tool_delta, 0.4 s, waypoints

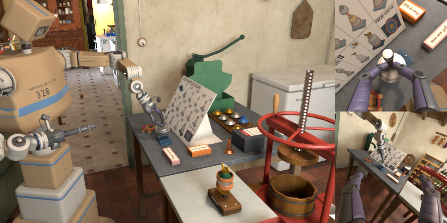R -332 430 967, 68 9 73, 69 -41 -59, 126, tips 0 -74 146, 0 74 147. L -49 578 1339, 53 85 -5, -35 17 -92, 4, tips 0 11 145, 0 -10 146. Base. Camera 1492, -1 36 93, 100 3 0

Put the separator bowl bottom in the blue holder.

R500500500500500500500i500500500 L505496488487517489496t500470482i500540471 B500500500
